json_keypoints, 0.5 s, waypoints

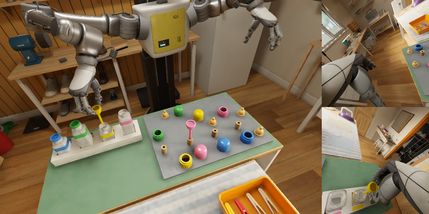R 508 -508 1042, 0 0 -100, 70 -71 0, 28, tips 15 28 134, 25 73 136, 7 72 135, -11 47 60. L 530 241 1096, 0 0 -100, -96 -29 0, 104, tips 9 10 133, 25 -112 135, 7 -113 135, -11 -113 131. Base. Camera 1024 -445 1413, -70 26 -66, 42 90 -9
{"right": {"points": [508.0, -507.7, 1162.1, 491.5, -490.4, 1042.1, 525.3, -524.7, 1042.1], "thumb": [14.9, 28.0, 133.9], "index": [25.1, 72.9, 135.6], "middle": [7.0, 71.9, 135.1], "ring": [-10.8, 46.8, 60.2]}, "left": {"points": [530.2, 241.0, 1216.1, 471.1, 223.4, 1095.9, 589.5, 259.2, 1096.2], "thumb": [8.8, 9.9, 133.1], "index": [24.9, -112.5, 134.8], "middle": [6.5, -112.6, 135.3], "ring": [-11.4, -113.3, 131.3]}, "base": [0.0, 0.0, 0.000]}

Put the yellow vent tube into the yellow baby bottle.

{"right": {"points": [508.0, -507.7, 1137.1, 496.7, -495.7, 1017.1, 520.1, -519.4, 1017.1], "thumb": [15.8, 41.7, 130.7], "index": [24.8, 65.0, 133.7], "middle": [6.8, 66.2, 133.3]}, "left": {"points": [529.6, 241.5, 1216.1, 470.7, 223.9, 1095.9, 589.1, 259.6, 1096.2]}, "base": [0.0, 0.1, 0.000]}
